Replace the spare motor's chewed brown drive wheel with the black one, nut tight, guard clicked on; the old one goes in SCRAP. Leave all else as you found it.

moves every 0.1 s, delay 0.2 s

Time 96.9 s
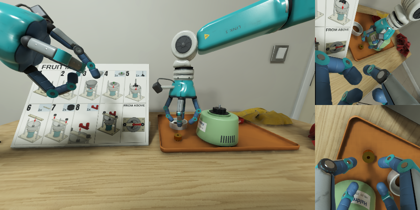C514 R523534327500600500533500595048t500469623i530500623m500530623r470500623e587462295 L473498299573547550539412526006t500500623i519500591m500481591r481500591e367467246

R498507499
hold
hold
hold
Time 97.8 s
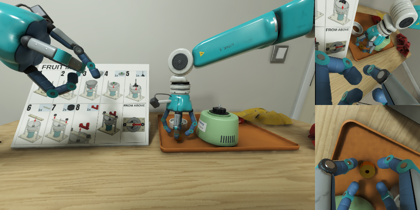C514 R522543327500600500531500595041t500473622i527500622m500527622r473500622e584468297 L473498299573547550539412526006t500500623i519500591m500481591r481500591e367467246

hold
hold
hold
Rt500504501i497500501m500497501r503500501
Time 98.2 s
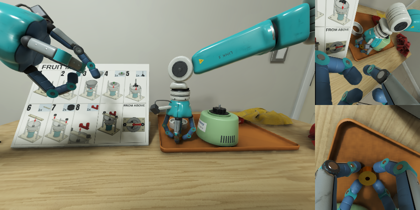C514 R522547327500600500531500595034t500475622i523500622m500523622r477500622e584470297 L473498299573547550539412526006t500500623i519500591m500481591r481500591e367467246

Rt500512500i489500500m500489500r511500500
Rt500512500i489500500m500488500r511500500
Rt500503499i495500499m500495499r505500499
Rt500506497i491500496m500490496r509500496
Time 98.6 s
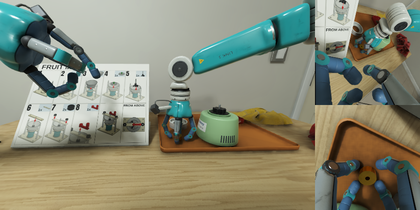C514 R522546327500600500531500595029t500480624i522500623m500522624r478500623e584470297 L473498299573547550539412526006t500500623i519500591m500481591r481500591e367467246

Rt500514492i481500489m500480488r519500489
Rt500521488i472500482m500471481r528500482
Rt500520488
hold
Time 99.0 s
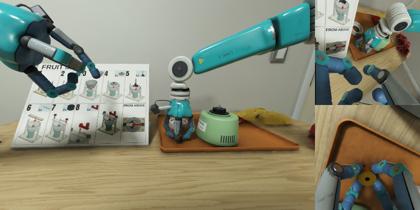C514 R522546327500600500531500595019t500484622i517500621m500516622r484500621e584470297 L473498299573547550539412526006t500500623i519500591m500481591r481500591e367467246

hold
R500488499500492500500
R501476499500484500500
R504462500501482500500e508479496
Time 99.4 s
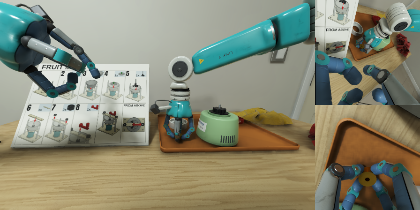C514 R522546326500600500530500595018t500484622i516500621m500516622r485500621e584469297 L473498299573547550539412526006t500500623i519500591m500481591r481500591e367467246

R508453500500482500500e511474494
R511450501500482500500e512474493
R514452501500481500500
R523459502500481500500
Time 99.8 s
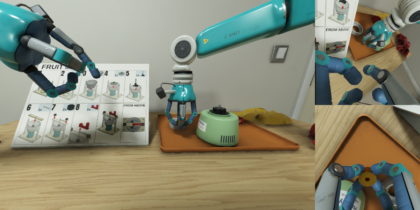C514 R524532327500600500507500600018t500484622i516500621m500516622r485500621e587462295 L473498299573547550539412526006t500500623i519500591m500481591r481500591e367467246

R532469504500482500500
R541482505500482500500
R545491505500482500500
R544498505500482500500
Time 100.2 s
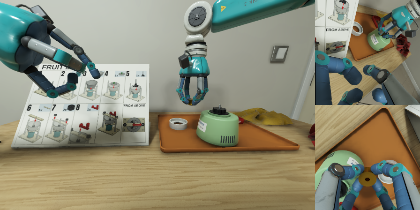C514 R534515328500600500478500598018t500484622i516500621m500516622r485500621e596455291 L473498299573547550539412526006t500500623i519500591m500481591r481500591e367468246

R538501504500481500500
R527502502500481499500
R517503501500483499500
R508502501500490500500
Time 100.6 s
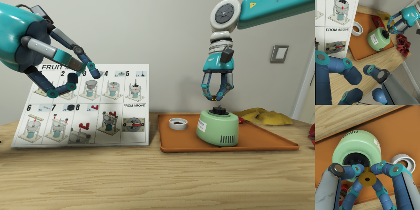C514 R552514330499600500452499588018t500484622i516500621m500516622r485500621e610456286 L473498299573547549539412526006t500500623i519500591m500481591r481500591e367468246

hold
R500498499
hold
hold
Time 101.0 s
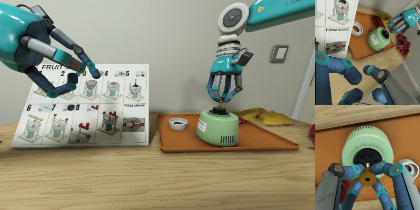C514 R557515331500600500439500579018t500484622i516500621m500516622r485500621e613457285 L473498299573547550539412526006t500500623i519500591m500481591r481500591e367467246

hold
R500501499500495500500e499498500
R500503499500492500500
R500504499500494500500
R500504499
R499504499
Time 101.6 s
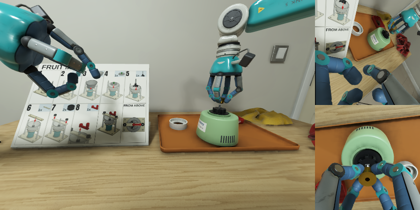C514 R557516331500600500434500575018t500484622i516500621m500516622r485500621e612457285 L473498299573547550539412526006t500500623i519500591m500481591r481500591e367467246

R499504499
R500504499
R500503499
R500501499
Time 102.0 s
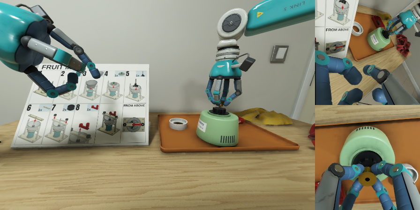C514 R557518331500600500433500574018t500484622i516500621m500516622r485500621e612458285 L473498299573547550539412526006t500500623i519500591m500481591r481500591e367467246

hold
hold
R500500499500514500500
R500500499500529500500
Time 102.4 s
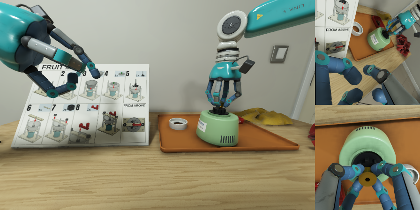C514 R557519331500600500433500574018t500484622i516500621m500516622r485500621e612458285 L473498299573547550539412526006t500500623i519500591m500481591r481500591e367467246

R500500499500541500500
R500500499500549500500
R500500499500552500500e498493499
R500500499500553500500
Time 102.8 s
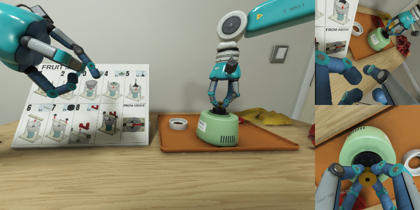C514 R557519331500600500473500596018t500484622i516500621m500516622r485500621e612458285 L473498299573547550539412526006t500500623i519500591m500481591r481500591e367467246

R500500499500554500500
R500500499500554500500
R500500499500554500500e498494499
R500500499500553500500
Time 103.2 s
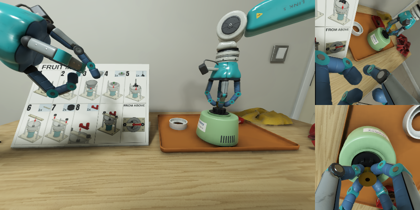C514 R557519331500600500558500581018t500484622i516500621m500516622r485500621e611455285 L473498299573547550539412526006t500500623i519500591m500481591r481500591e367467246

R500500499500554500500
R500500499500554500500
R500500499500553500500e497492499
R500500499500553500500
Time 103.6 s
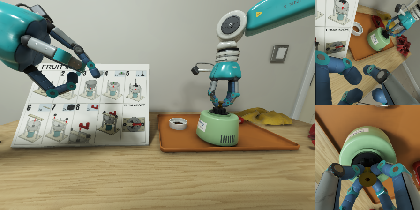C514 R557519331500600500599500515018t500484622i516500621m500516622r485500621e611453284 L473498299573547550539412526006t500500623i519500591m500481591r481500591e367467246

R500500499500553500500
R500500499500553500500
R500500499500553499500t500519488m500474483r525500484
R500500499500553499500e495491499
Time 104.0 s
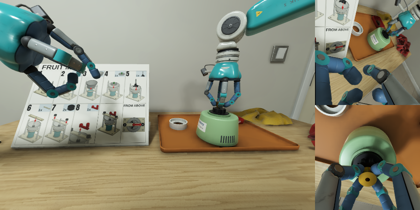C514 R557519331499600500586501449018t500484622i516500621m500516622r485500621e610450284 L473498299573547550539412526006t500500623i519500591m500481591r481500591e367467246

R500500499500553500500
R500500499500553500500
R500500499500553500500
R500500499500553500500e494492499
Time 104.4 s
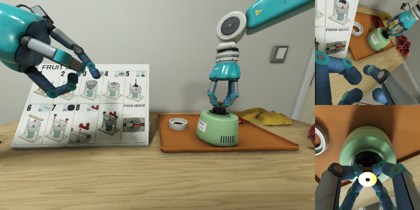C514 R557519331500600500514500401018t500484622i516500621m500516622r485500621e608447284 L473498299573547550539412526006t500500623i519500591m500481591r481500591e367468246

R500500499500553500500
R500500499499553500500
R500500499499553500500
R500500499500553499500
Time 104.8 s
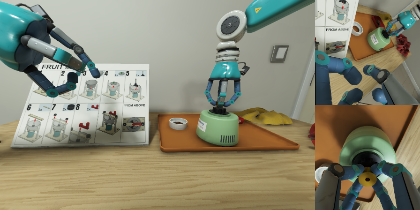C514 R557519331500600501447500415018t500484622i516500621m500516622r485500621e606444283 L473498299573547550539412526006t500500623i519500591m500481591r481500591e367467246

R500500499500553499500e491489499
R500500499500553500500
R500500499500553500500
R500500499500549500500
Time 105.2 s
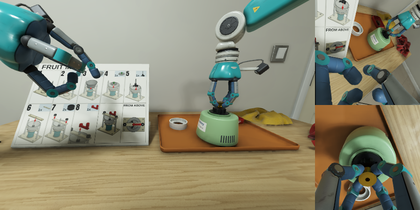C514 R557519331500600500402500479018t500484622i516500621m500516622r485500621e604440282 L473498299573547550539412526006t500500623i519500591m500481591r481500591e367468246

R500500499500531500500
R500500499500511500500
hold
hold
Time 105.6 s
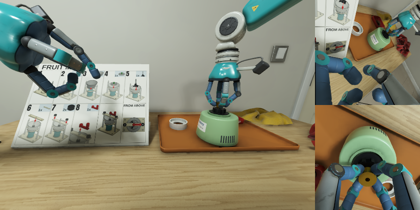C514 R557519331500600501406500535018t500484622i516500621m500516622r485500621e601437282 L473498299573547550539412526006t500500623i519500591m500481591r481500591e367468246

R500498499t500510495i486500493m500486493r514500493
R500497499t500501500i499500500m500499500r501500500
R500497499500497500500t500498500i501500500m500501500r499500500
R500497499500493500500t500497500i502500500m500502500r498500500
R500498499500476500500t500497499i503500499m500503499r497500499
R500498499500457501500t500497500i504500500m500503500r497500500
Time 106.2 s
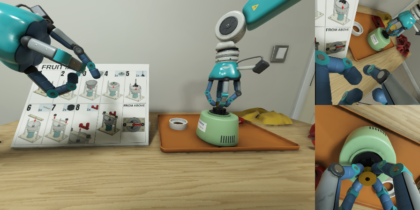C514 R557519331500600500405500533022t500482622i518500622m500518622r482500622e601437282 L473498299573547550539412526006t500500623i519500591m500481591r481500591e367467246

R501499499500448501500i503500500m500503500r497500500
R501499499500447500500e505507501
R500498499500447500500t500498500i502500500m500503500r498500500
R499498499500446500500t500497501i503500501m500503501r497500501
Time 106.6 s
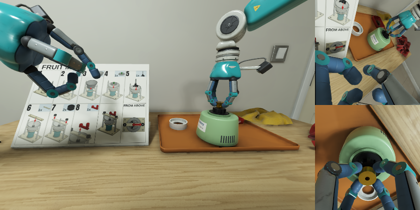C514 R557519331500600500404500470028t500479622i521500622m500521622r479500622e604440282 L473498299573547550539412526006t500500623i519500591m500481591r481500591e367468246

R500499500500446500500t500497501m500503501r497500501
R500499500500447500500r497500501
R500498499500447500500i502500501
R500498499501446500500t500499500m500501500e504506501
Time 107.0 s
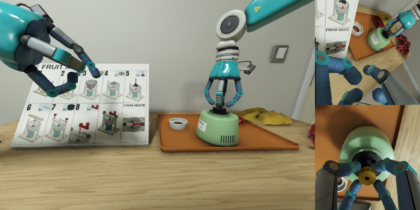C514 R557518331500600500447500415033t500477623i523500622m500523623r477500622e606443283 L473497299573547550539412526006t500500623i519500591m500481591r481500591e367467246

R500499499500446501500m500501500
R500499499500446501500
R500499499500447500500
R500498499500447500500e502505501
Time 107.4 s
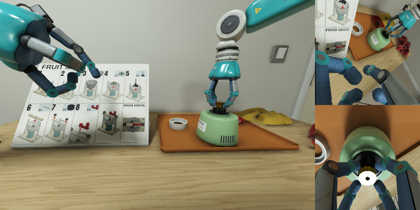C514 R557518331500600500524500403035t500475623i525500623m500524623r476500623e608447284 L473498299573547550539412526006t500500623i519500591m500481591r481500591e367467246

R500499499500446500500
R500498499501446500500
R500499499500447500500
R500499499500447500500
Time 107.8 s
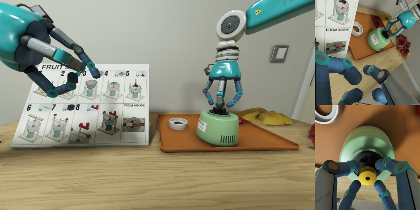C514 R557519331500600500591500459036t500475623i525500623m500525623r476500623e610451284 L473498299573547550539412526006t500500623i519500591m500481591r481500591e367467246

R500499499500446500500e502504500
R500498499500446501500
R500498500500447501500
R501499500500447500500
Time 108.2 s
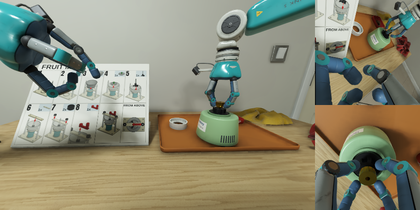C514 R557518331500600500593500538036t500475623i525500623m500525623r476500623e611453284 L473498299573547549539412526006t500500623i519500591m500481591r481500591e367467246

R500499499500447500500
R499498499500446500500e500503501
R500499499500446500500
R500498499500447500500
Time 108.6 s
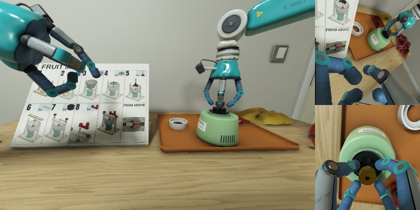C514 R557518331500600500537500593036t500475623i525500623m500525623r476500623e612456285 L473497299573547550539412526006t500500623i519500591m500481591r481500591e367467246

R500499499500447500500
R500499499500450500500
R500499499500468500500e500500500
hold
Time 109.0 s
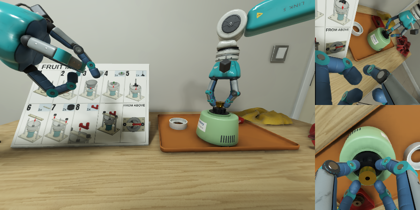C514 R557518331500600500468500595036t500475623i525500623m500525623r476500623e612458285 L473498299573547550539412526006t500500623i519500591m500481591r481500591e367467246

hold
hold
Rt500508500i491500500m500492500r507500500
R500498499500501500500t500504499i496500499m500497499r502500499
Rt500509496i486500494m500486495r513500495
